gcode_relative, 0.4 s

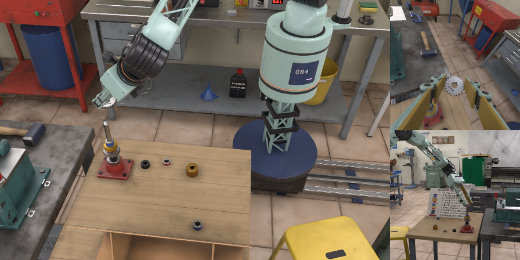R 450 -844 271, -55 -40 -73, -67 73 10, 55. Base. Camera 1429 -724 994, -73 13 -68, 17 99 0

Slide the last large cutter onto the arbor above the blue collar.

G91 G1 X23.9 Y0.2 Z12.3 A-1.8 B-3.7 C-15.3 S45.9
